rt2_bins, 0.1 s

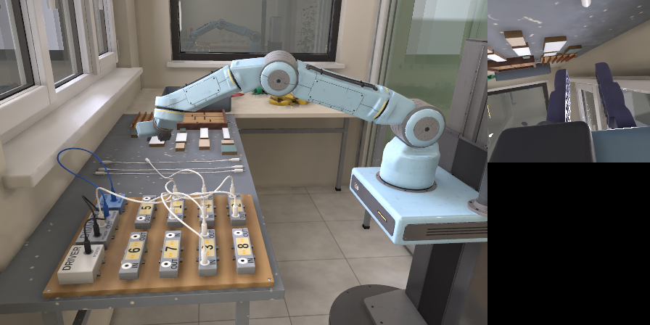R 796 -257 106, 29 -70 -65, 92 39 -1, 26. Camera 641 968 500, -10 -92 -37, -99 10 2

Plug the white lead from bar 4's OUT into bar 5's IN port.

0 133 121 120 120 124 140 162
